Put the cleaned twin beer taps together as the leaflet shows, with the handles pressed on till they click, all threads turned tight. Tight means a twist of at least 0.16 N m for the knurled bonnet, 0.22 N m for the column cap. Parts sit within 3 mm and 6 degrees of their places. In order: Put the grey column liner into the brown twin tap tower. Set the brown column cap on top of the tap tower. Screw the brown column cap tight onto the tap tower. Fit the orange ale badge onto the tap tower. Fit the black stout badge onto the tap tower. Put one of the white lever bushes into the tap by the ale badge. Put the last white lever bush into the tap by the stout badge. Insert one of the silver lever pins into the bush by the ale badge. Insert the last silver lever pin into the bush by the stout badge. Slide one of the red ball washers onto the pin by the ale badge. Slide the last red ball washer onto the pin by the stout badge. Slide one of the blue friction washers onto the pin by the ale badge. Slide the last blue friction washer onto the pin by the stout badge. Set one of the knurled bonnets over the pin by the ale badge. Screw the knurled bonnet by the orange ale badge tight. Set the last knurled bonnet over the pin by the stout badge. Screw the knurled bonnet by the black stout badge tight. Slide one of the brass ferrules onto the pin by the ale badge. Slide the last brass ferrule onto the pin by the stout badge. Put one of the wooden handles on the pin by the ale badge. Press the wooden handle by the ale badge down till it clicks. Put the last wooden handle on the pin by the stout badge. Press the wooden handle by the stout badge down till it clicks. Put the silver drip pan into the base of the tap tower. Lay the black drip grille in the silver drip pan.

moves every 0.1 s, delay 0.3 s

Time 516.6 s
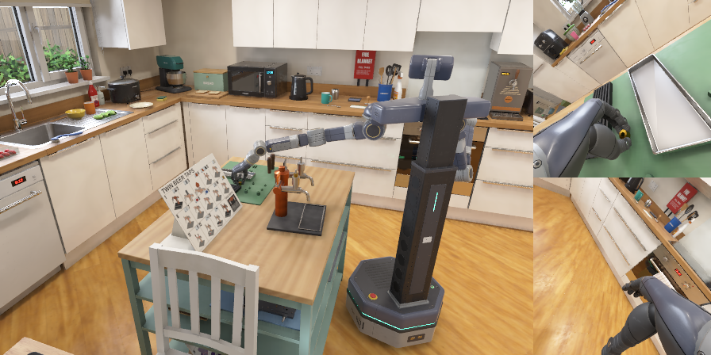C524 R766685766500600500479500598096t515488623i521606624m504606625r487607622l472604602e759692694 L463708701500600500599500490009t515465625i524443625m507440625r490460563l479461556e564644703

L501481499t501488496i498506499r500499497l500500498
L504469497t500490497i499505499l500499498
L509458492500498501500t500492498i499504499m500506498
L515454488500495500500r499499499
L521456482500493500500t500491497l500499499e510483523
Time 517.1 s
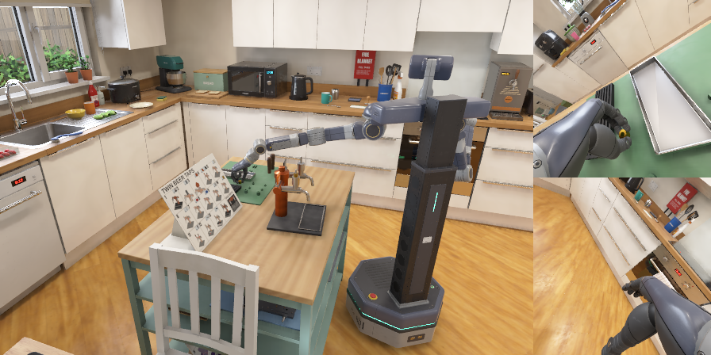C524 R766685766500600500479500598096t515488623i521606624m504606625r487607622l472604602e759692694 L463701700500600500599500490008t515465625i524443625m506440625r490459558l479461553e565642706

L526461476500492500500t500489497r499499499
L529466473500490499500t500488496i499504498m500506497r500499499l500499499
L531469470500489499500t500488496i498505498m500507497l500499499
L533472469500489499500r500499499
L534474469500489499500r500499499e510489513
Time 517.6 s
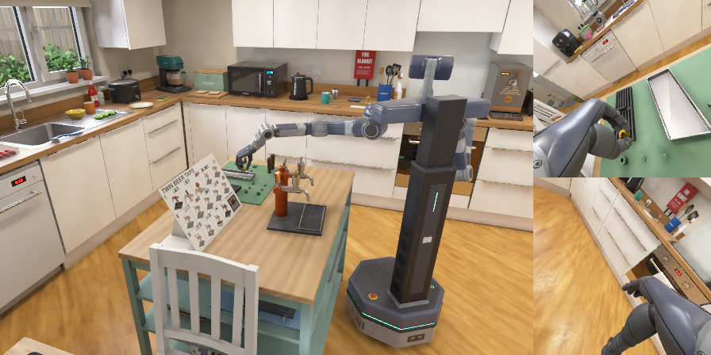C524 R766685766500600500479500598096t515488623i521606624m504606625r487607622l472604602e759692694 L473680691499600500600501501009t515465625i524444625m506440626r490458557l478459552e571634719

L534474468499488499500
L534474468499488499500
L534474468500489500500
L533474468500489500500e502488503
L533474468500488499500e500486501
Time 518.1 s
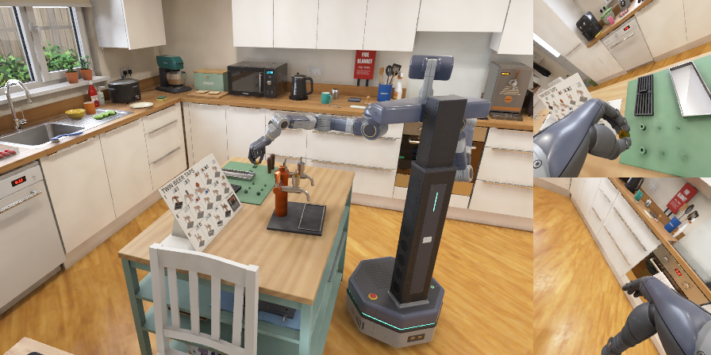C524 R766685766500600500479500598096t515488623i521606624m504606625r487607622l472604602e759692694 L491665675500600500597500523008t515465625i523443625m506440625r490457556l478458551e576630725

L533475468500488499500e499487500
L534475468500489499500
L534474468500489499500
L533474468499488500500
L533474468499488500500
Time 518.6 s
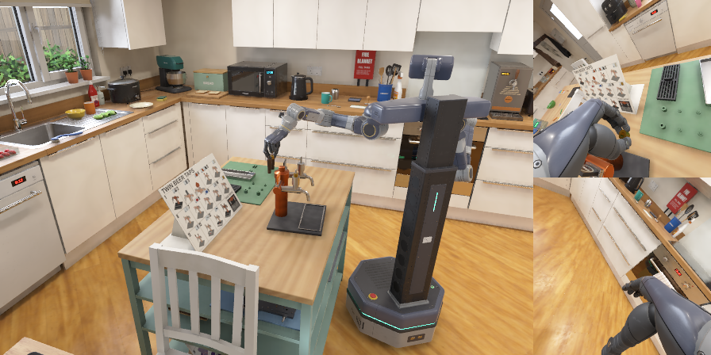C524 R766686766500600500479500598096t515488623i521606624m504606625r487607622l472604602e759692694 L510651658499600500590500543008t515465625i523443625m506440625r490457556l478458551e577623726

L533475469500489499500e492482490
L533476469500489499500t499490497i499504499e492481489
L532477470500489500500t499488497i499505499
L526487476500491500500t499492497i500503499m500506497
L516501485500495499500
